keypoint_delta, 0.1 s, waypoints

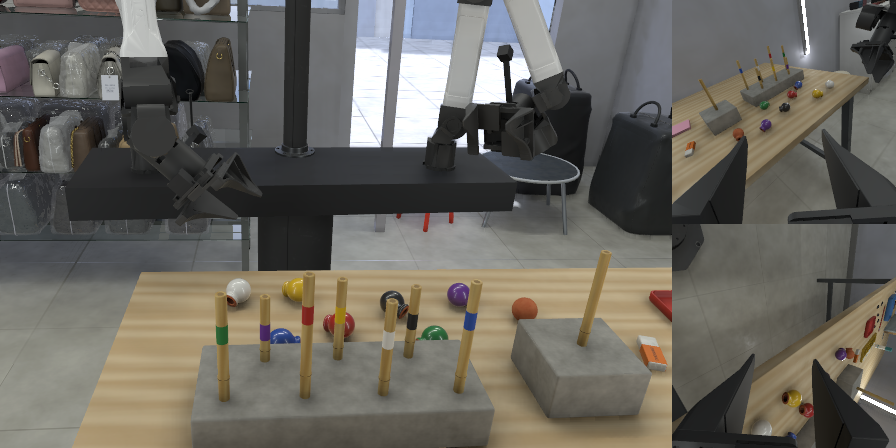R -132 368 883, 74 68 0, 67 -73 -10, 58. L 279 250 1014, -52 21 -83, -82 11 55, 75. Camera 1252, 2 41 91, 100 -5 0

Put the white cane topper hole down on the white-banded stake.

R503501492489506490494510512 L500500500
